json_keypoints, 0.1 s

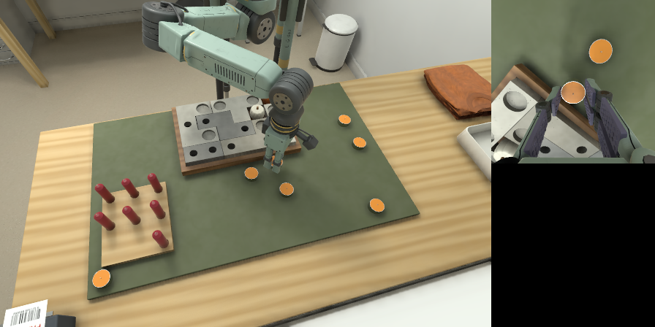R 694 79 71, 0 0 -100, 88 -48 0, 36. Base. Camera 1104 -6 701, -53 0 -85, -4 100 3
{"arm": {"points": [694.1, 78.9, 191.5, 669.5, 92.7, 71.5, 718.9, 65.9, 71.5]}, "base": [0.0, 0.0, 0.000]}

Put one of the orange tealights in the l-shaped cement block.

{"arm": {"points": [672.6, 72.3, 217.5, 649.3, 85.1, 97.6, 695.4, 60.0, 97.4]}}
